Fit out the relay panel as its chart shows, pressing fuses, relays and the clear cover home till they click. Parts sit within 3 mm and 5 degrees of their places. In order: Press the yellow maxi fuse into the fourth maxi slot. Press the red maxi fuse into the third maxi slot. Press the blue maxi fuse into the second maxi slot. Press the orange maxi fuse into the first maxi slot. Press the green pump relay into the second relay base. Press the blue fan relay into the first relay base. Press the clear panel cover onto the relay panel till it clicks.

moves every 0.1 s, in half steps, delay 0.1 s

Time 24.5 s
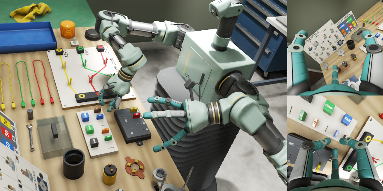C540 R497720483468594488465499593028t500478647i519511646m481511646e490665556 L532650399406535501499494600142t500582647i571459647m429459647e643669384

R482528501
hold
R501506504498500501500
R503500503
hold
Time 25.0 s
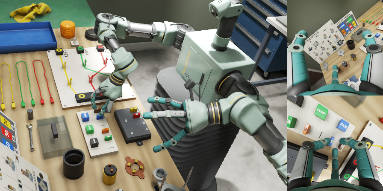C540 R493725483467594488464499593028t500478647i519511646m481511646e489668556 L532650399406535502499494600142t500582647i571459647m429459647e643670384

hold
R502508501
R502518499e498524499
R502532501
R502536501t500504500i497498500m502499500
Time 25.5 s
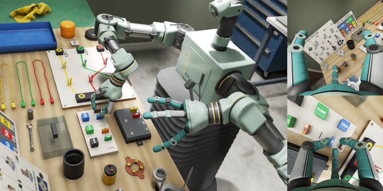C540 R493727483467594487464500593028t500478647i519511646m481511646e489671556 L532650399406535502499494600142t500582647i571459647m429459647e643669384

R501534502t500505500i496498500m503498500
R501526502t500505500i496498500m503498501
Rt500505500i496498500m503498500
Rt500505500i496498500m504498500
Rt500505500i496497500m504498500
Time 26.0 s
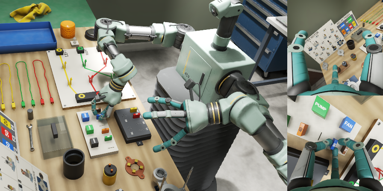C540 R493732483467594487464500593018t500484647i515509647m484509646e489674556 L532650399406535502499494600142t500582647i571459647m429459647e643669384

Rt500499500i496497500m504498500
Ri496497500m504498500
Ri495497499m504497500
Ri495497499m504497500
Ri495497500m504497500
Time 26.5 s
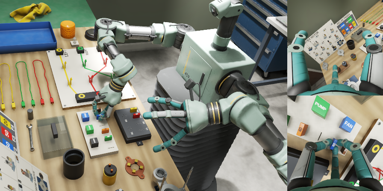C540 R493733483467594487464500593011t500483647i509506647m490506647e489675556 L532650399406535501499494600142t500582647i571459647m429459647e643669384

Ri500499500m505497500
Rm505497500
Rt500502499i498498499m502499499
Rt500517492i480488487m518489486
Rt500530481i465480468m533481467
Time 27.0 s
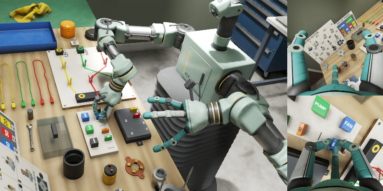C540 R493733483467594488464500593005t500483647i507504646m494504647e489675556 L532650399406535502499494600142t500582647i571459647m429459647e643669384

Rt500538471i459476452m539477452
Ri460477452
Rt500536473m538477454
hold
hold
R501482504
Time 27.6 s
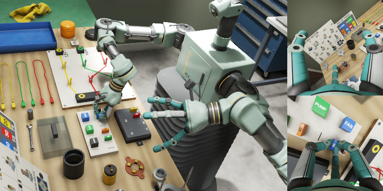C540 R493733483467594487464500593001t500486645i505504645m495504645e489675556 L532650399406535501499494600142t500582647i571459647m429459647e643669384

R503462503
R505436503
R513420502
R537422497
R567436494
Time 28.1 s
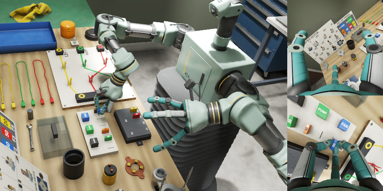C540 R495722483467594487465500593001t500486645i505504645m495504645e489667556 L532650399406535502499494600142t500582647i571459647m429459647e643669384

R591458491
R605476489
R610490490e520494429
R612496489e523500424
R612500489
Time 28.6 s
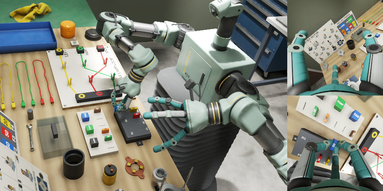C540 R515717480467593487464500593001t500486645i505504645m495504645e493662544 L532650399406535501499494600142t500582647i571459647m429459647e643669384

R610504490
R598518491
R581530492
R553536496
R529534500
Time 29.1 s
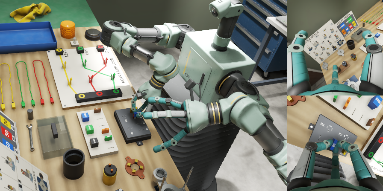C540 R533721477467594488464500593001t500486645i505504645m495504645e499664529 L532650399406535501499494600142t500582647i571459647m429459647e643670384

R511522503
R503512503
hold
hold
hold
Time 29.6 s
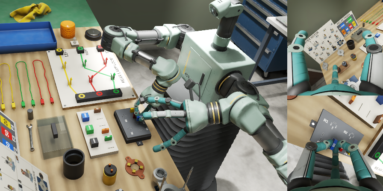C540 R535724477467594487464500593001t500486645i505504645m495504645e499666528 L532650399406535502499494600142t500582647i571459647m429459647e643669384

R501500502502502501500
R499502502504504501500
R501504502
R501506502
R501508502
R501510502
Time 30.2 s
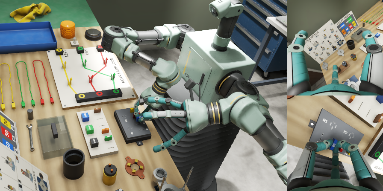C540 R534725477467594490466498594001t500486645i505504645m495504645e500666527 L532650399406535501499494600142t500582647i571459647m429459647e643669384

R501514502
R501518504
R501522504
R501526504
R501524504
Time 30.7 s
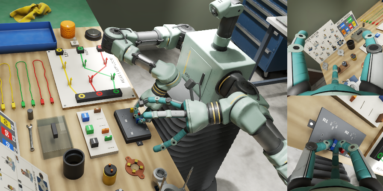C540 R534728477467594490466498594001t500486645i505504645m495504645e499668527 L532650399406535501499494600142t500582647i571459647m429459647e643669384

R501526504i461476453
hold
hold
hold
R499504502t500519489i476485480m523486481
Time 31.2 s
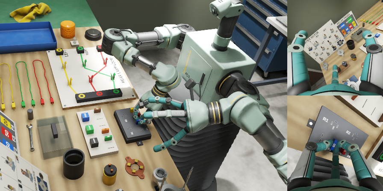C540 R535729477466593489466499594001t500486645i505504645m496504645e499669527 L532650399406535501499494600142t500582647i571459647m429459647e642670384

R499496504t500500501i499500500m501500500e500506500
R499494504t500499500i501501500m499501500
Rt500498500i502501500m498501500
Rt500497499i502501499m498501499
Rt500494500i508504500m492504500
Rt500493500i509504500m491504500
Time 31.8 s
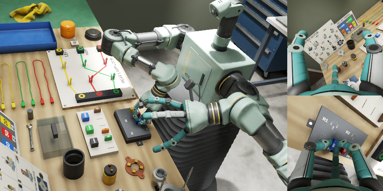C540 R534729477467594490466498594009t500482645i508506646m492507645e499670527 L532650399406535502500494600142t500582647i571459647m429459647e643669384

Rt500495501m492503501
R501488502t500500501m495501501
R501472502t500504501i503501501
R494454500m497500501
R484440494t500502500m499500500
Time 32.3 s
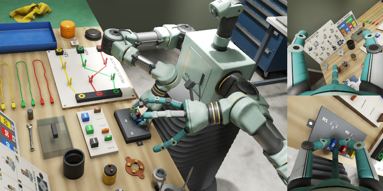C540 R534728478467594490466498594024t500478647i516510646m484510646e499669527 L532650399406535502499494600142t500582647i571459647m429459647e643669384

R462442486t500498500i503501500m497502500
R434456476
R414474470498498501500i502501500
R399488464e482504537
R395496463496498501500
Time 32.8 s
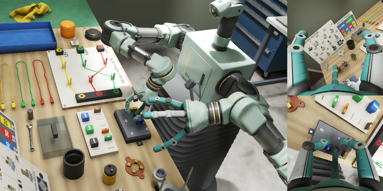C540 R524718473467594490466498594028t500478647i519511647m481511646e497662533 L532650399406535501499494600142t500582647i571459647m429459647e643669384

R395500463
R402508465
R415520469496498501500
R437530477
R463534488
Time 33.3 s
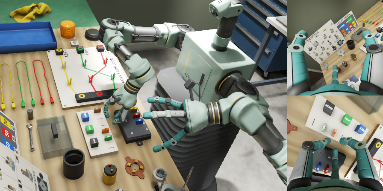C540 R504720465467594488465499594029t500478647i519511647m480511646e495665537 L532650399406535501499494600142t500582647i571459647m429459647e643670384

R484528496
R496516501
hold
hold
hold
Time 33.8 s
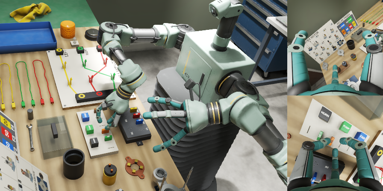C540 R500725464467593487464500593029t500478647i519511647m480511646e494668537 L532650399406535502499494600142t500582647i571459647m429459647e643670384

R501508502
R502520501
R502534501
R502538501t500505500i496498500m503498500
R501534502i495497500m504498500
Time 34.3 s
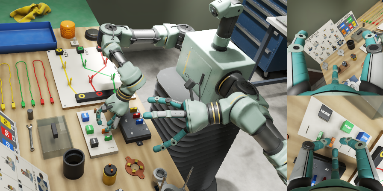C540 R501729464467593487464500593028t500479647i519511647m481511646e494671537 L532650399406535501499494600142t500582647i571459647m429459647e643670384

R501524502t500506500m504498500
R501514504t500506500i495497500m504498500
Rt500505500i495497500m504497500
Rt500500499i495497500m504497500
Rt500499499i495497499m504497500
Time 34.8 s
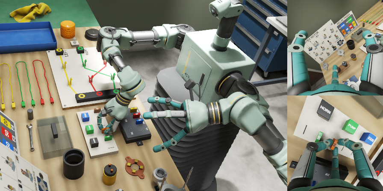C540 R501733464466593487464500593014t500485647i513508647m486508647e494673537 L532650399406535502499494600142t500582647i571459647m429459647e643670384

Ri494496499m504498500
Ri495496499m504498500
Ri495497500m505498500
Ri495497500m505497500
Rt500501500i499499500m505497500
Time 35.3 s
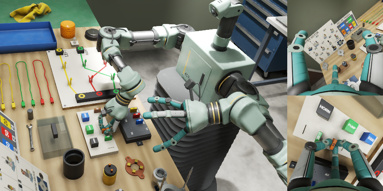C540 R501733464466593487464500593007t500482647i507505648m492505647e494674537 L532650399406535502500494600142t500582647i571459647m429459647e643670384

Rt500507497i491494494m508495495
Rt500522488i473484477m526485478
Rt500534476i461477457m537478458
R501488502t500537472i459476450m539477452e501500498
R501472502e501492498
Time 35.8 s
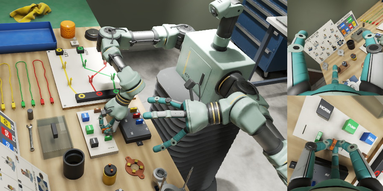C540 R501733464466593487464500593002t500485646i505503646m495503645e494674537 L532650399406535502499494600142t500582647i571459647m429459647e643670384

R503448503m538478454
R507426504t500535474 L501496504
R529420506
R564428510m538477454
R597448517
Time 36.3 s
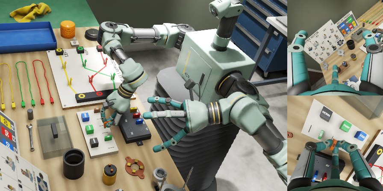C540 R503722464466593487464500593001t500485645i504503646m495503645e495668537 L532650399406535501499494600142t500582647i571459647m429459647e643669384

R619470521
R628486524e525490451
R632498523e532500438
R621510522
R601524517
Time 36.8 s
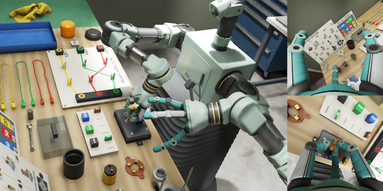C540 R529717468466593487464500593001t500485645i504503646m495503645e500662527 L532650399406535501499494600142t500582647i571459647m429459647e643669384

R571536514
R541538511
R518530505
hold
hold
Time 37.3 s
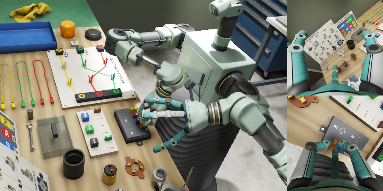C540 R538724469466593487464500593001t500485645i504503646m495503645e503665521 L532650399406535502499494600142t500582647i571459647m429459647e643669384

hold
hold
R499500502502502499500
R498502501504504499500
R498504501
R501506502
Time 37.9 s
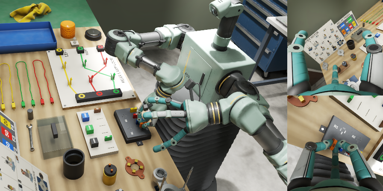C540 R538725469467594489466499594001t500485645i504503646m495503645e503666521 L532650399406535501499494600142t500582647i571459647m429459647e643669384

R501508502
R501512502
R501516502
R501520504
R501522504
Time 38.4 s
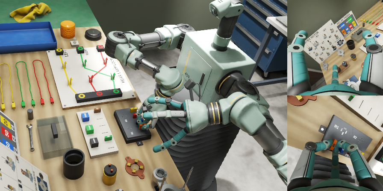C540 R538727469467594489466499594001t500485645i505503646m495503645e503668520 L532650399406535501499494600142t500582647i571459647m429459647e643669384

R501522504
R501522504e501508498
R501522504e501504498
R499518504
Ri460476451
